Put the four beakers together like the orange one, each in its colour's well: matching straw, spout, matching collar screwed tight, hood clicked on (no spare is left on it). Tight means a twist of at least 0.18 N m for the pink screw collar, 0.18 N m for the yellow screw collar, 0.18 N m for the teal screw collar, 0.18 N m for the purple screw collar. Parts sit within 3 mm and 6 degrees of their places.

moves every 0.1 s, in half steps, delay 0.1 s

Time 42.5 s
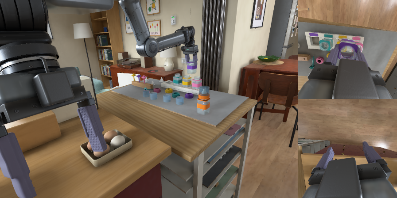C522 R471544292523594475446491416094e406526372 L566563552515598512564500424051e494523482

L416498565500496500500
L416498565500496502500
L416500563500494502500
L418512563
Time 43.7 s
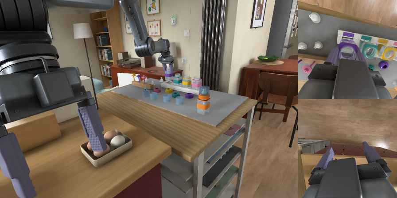C522 R471544292523594475446491416094e406526372 L533582577514598514570500429051e493522485

hold
hold
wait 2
L502510500
L502520500
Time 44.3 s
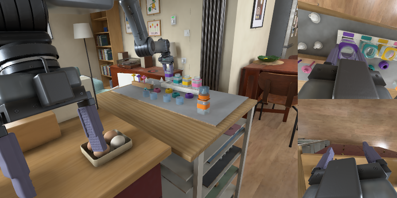C522 R471544292523594475446491416094e406526372 L533583577514598514570500429051e493522486

L502524500
L500526500
L500526500
L500524500
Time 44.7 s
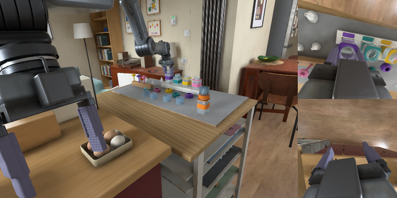C522 R470544292523594475446491416094e406526372 L533588577514598514570500429051e493522486

L500518500
L500512500
hold
hold
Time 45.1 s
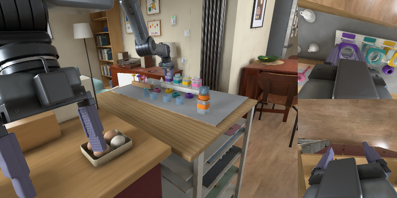C522 R471544292523594475446491416094e406526372 L533591577514598514570500429051e494522486

L500502500500500500512
hold
hold
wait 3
L500496502
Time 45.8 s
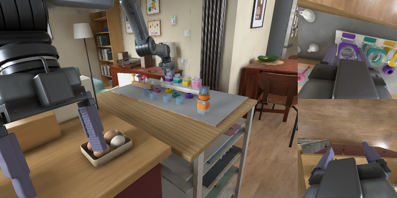C522 R471544292523594475446491416094e406526372 L533591577514598514570500429063e494522486

L500480500
L500462500
L498436498
L495416488500500500473
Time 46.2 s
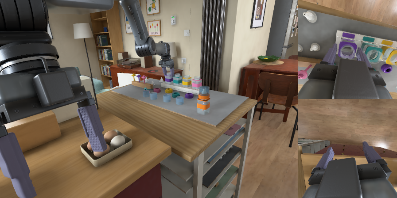C522 R471544292523594475446491416094e406526372 L533585577514598514570500429063e493522485

L486426459
L476454430
L470488409
L467508403
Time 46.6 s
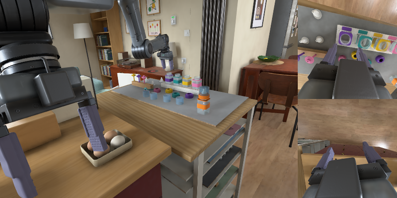C522 R471544292523594475446491416094e406526372 L529571566514598515570500429059e486526473

L467516401
L468516407
L474512429
L484508454
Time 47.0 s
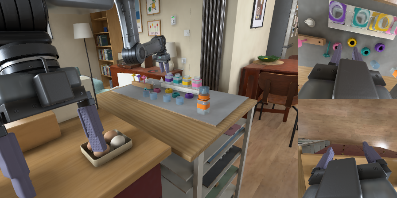C522 R470544292523594475446491417094e406526372 L522574546514598514570500429036e477527454

L494504479
hold
hold
L500500500
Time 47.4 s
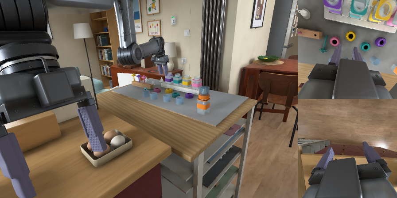C522 R471544292523594475446491416094e406526372 L521575541514598514570500429036e476526451

hold
B497501500
B488503500
B475507500
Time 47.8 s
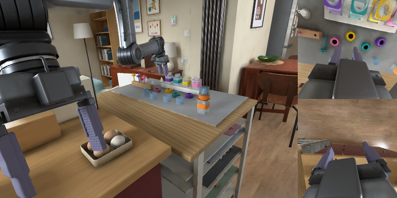C522 R470544293523594475446491416094e405526374 L520575542515598514570500429036e474526453

B462510500
B452513500
B446515500
B442516500
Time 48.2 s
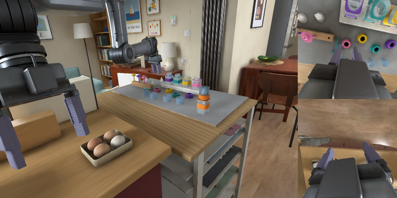C522 R455544309523594475446491416094e391526389 L505575558514598514570500429036e460526468

B442515500
B446514500
B452513500
B460511500
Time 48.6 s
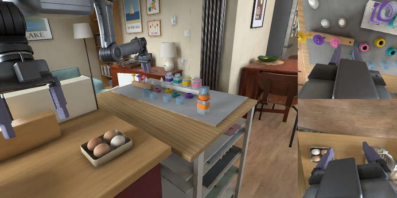C522 R438544327523594475446491416094e374526407 L488575577514598514570500429036e443526487

B472508500
B485504500
hold
hold
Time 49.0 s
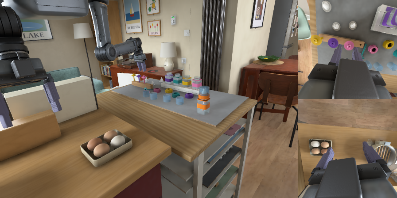C522 R432544334523594475446491416094e368526414 L482575583514598514570500429036e437526493

hold
hold
hold
hold
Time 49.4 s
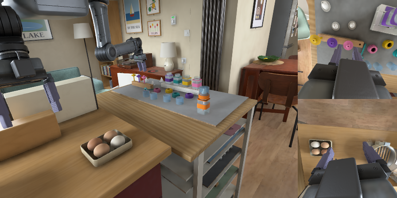C522 R432544333523594475446491416094e368526413 L483575583514598514570500429036e437526493

L502516496
L505532492
L505540492
L502540498
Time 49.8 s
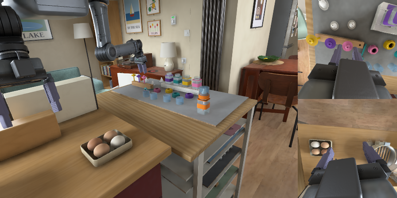C522 R432544333523594475446491416094e368526413 L483581581514598514570500429036e438526491

L500532500
L500520500
L500510500
hold
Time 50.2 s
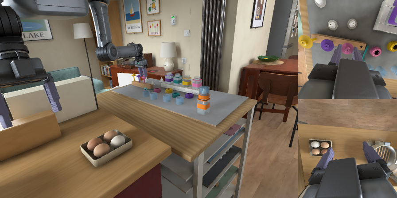C522 R432544333523594475446491416094e368526413 L483586581514598514570500429036e439526491

hold
L500498500500500500475
hold
L500500500
hold
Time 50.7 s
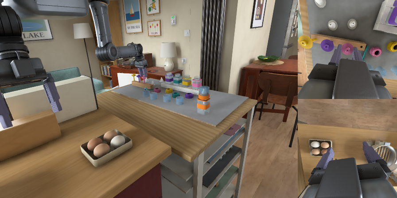C522 R432544333523594475446491416094e368526413 L483586582514598514570500429031e439526491

hold
hold
L500498500
L500482500
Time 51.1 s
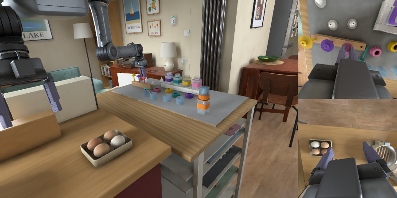C522 R432544333523594475446491416094e368526413 L483586582514598514570500429015e439526491

L500462500
L506434499
L517414492
L542420480
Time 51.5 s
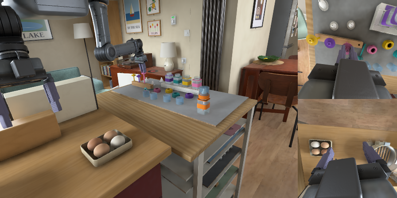C522 R432544333523594475446491416094e368526413 L485572581514598514570500429015e435526493

L567440466
L584462458
L591478454
L595484452
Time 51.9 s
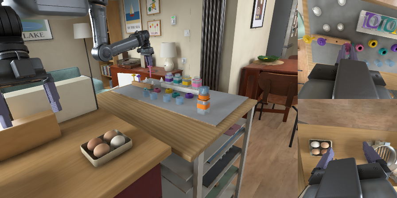C522 R432544333523594475446491416094e368526413 L502562572514598514570500429015e430527504

L595484452
L595484452
L595482452
L595482452
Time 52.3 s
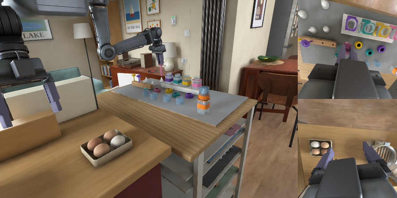C522 R432544333523594475446491416094e368526413 L523559561514598514571500429015e436527515

L595482452
L595482452
L595482452
L593482452500500498500
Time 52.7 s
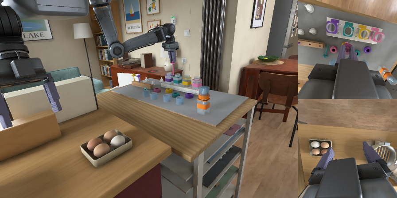C522 R432544333523594475446491416094e368526413 L544555550514598514570500429015e452524522

L593482452
L593482452
L593484452
L591488452
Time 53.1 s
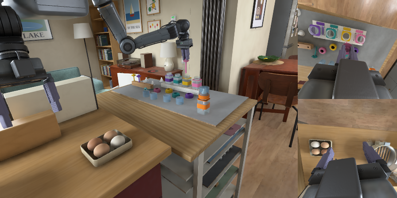C522 R432544333523594475446491416094e368526413 L562552541514598515571500429015e465520522

L584496456
L555514471
L523528488
L504524496
